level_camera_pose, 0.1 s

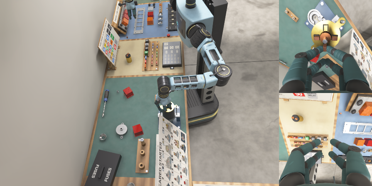R -219 1042 1528, 0 100 0, 1 0 100, 22, tips 19 -19 131, 19 19 131, -19 16 131, -19 -16 131. L -38 1133 707, -10 99 -3, 65 4 -76, 2, tips 19 7 131, 19 -11 131, -19 -5 130, -19 5 130. Base. Camera 2124, -13 80 59, 99 16 0
R445760632500600500501500600022t500500500i500500500m500500500r500500500 L490783427490599497565504424002t500500500i500500500m500500500r500500500 B500500500

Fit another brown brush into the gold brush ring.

L491785427490599497565504424000t500486493i500525486m500519489r500481489
